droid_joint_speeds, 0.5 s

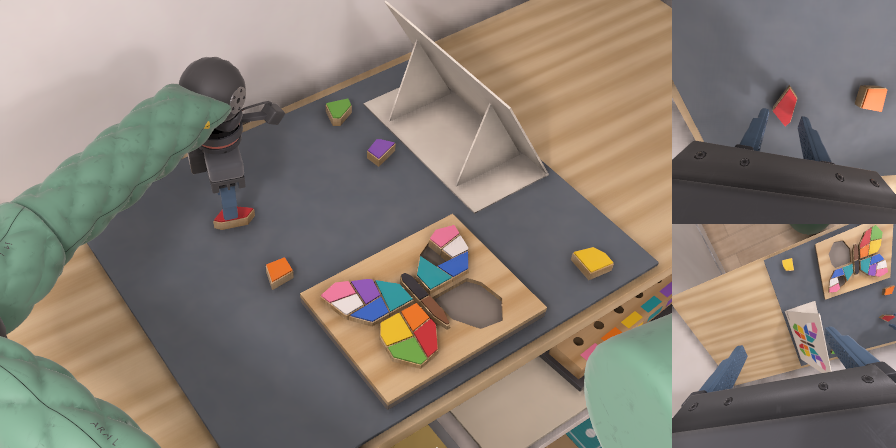R joints -19 131 32 106 129 -86 33, 666 -391 430, 0 0 -100, 0 100 0, 110. L joints 93 31 -98 88 -87 83 -45, 862 87 58, -1 0 -100, -98 22 1, 42. Torso joints 560. Camera -70 392 1092, 59 -31 -75, -46 -89 0

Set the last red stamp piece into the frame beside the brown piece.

[0.00, 0.00, 0.00, 0.00, 0.00, 0.00, 0.00, 0.00, -0.01, 0.00, 0.00, 0.00, -0.01, -0.01, 0.00, 0.62, 0.000]
